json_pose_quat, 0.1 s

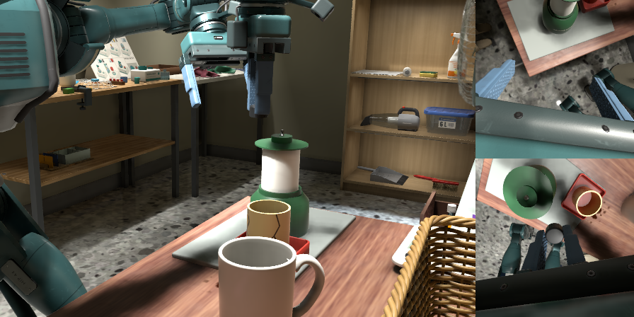R 501 -38 213, -1 0 -100, 45 -89 0, 25. L 411 147 195, 32 -38 -87, -76 -65 0, 109. Camera 618 -770 318, -19 95 -24, 98 20 2
{"right": {"position": [0.501, -0.038, 0.213], "rotation": [0.001, -0.972, -0.233, 0.004], "gripper": 0.025}, "left": {"position": [0.411, 0.147, 0.195], "rotation": [0.106, 0.877, -0.406, 0.233], "gripper": 0.109}}

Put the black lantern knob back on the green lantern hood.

{"right": {"position": [0.520, -0.002, 0.211], "rotation": [0.002, -0.966, -0.257, -0.001], "gripper": 0.019}, "left": {"position": [0.411, 0.147, 0.194], "rotation": [0.107, 0.877, -0.406, 0.233]}}
